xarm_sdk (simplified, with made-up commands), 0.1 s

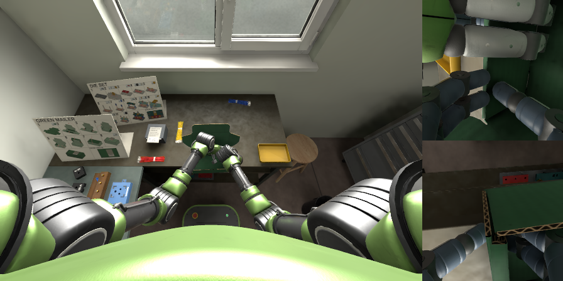R 413 -118 771, 8 10 -99, -3 99 10, 3, tips 0 -10 143, 12 10 145, -12 10 145. L 467 -98 826, 5 -77 -64, 2 64 -77, 2, tips 0 9 145, 12 -11 147, -12 -10 146. Base. Head 0 62. Camera 96 0 1700, 47 0 -88, 0 -100 0
right.set_servo_cartesian([412.7, -118.4, 770.5, 174.2, 4.9, -178.5])
right.set_gripper_position(22)
right.move_thumb(0.0, -10.5, 142.5)
right.move_index(11.5, 9.7, 145.1)
right.move_middle(-11.5, 10.0, 145.0)
left.set_servo_cartesian([467.2, -98.4, 826.2, -129.7, 2.9, -178.3])
left.set_gripper_position(15)
left.move_thumb(0.0, 8.9, 144.6)
left.move_index(11.5, -11.2, 146.6)
left.move_middle(-11.5, -9.7, 146.0)
base.move(0.0, 0.0, 0.0)
head.move(0.0, 62.0)

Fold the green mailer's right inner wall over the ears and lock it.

right.set_servo_cartesian([414.5, -119.1, 765.3, 173.7, 4.8, -178.1])
right.set_gripper_position(0)
right.move_thumb(0.0, 6.6, 133.4)
right.move_index(11.5, -6.4, 137.6)
right.move_middle(-11.5, -6.1, 137.9)
left.set_servo_cartesian([466.6, -94.0, 811.8, -129.8, 2.8, -178.3])
left.set_gripper_position(27)
left.move_thumb(0.0, 11.2, 145.7)
left.move_index(11.5, -9.6, 147.0)
left.move_middle(-11.5, -10.2, 146.4)
base.move(0.1, 0.0, 0.0)
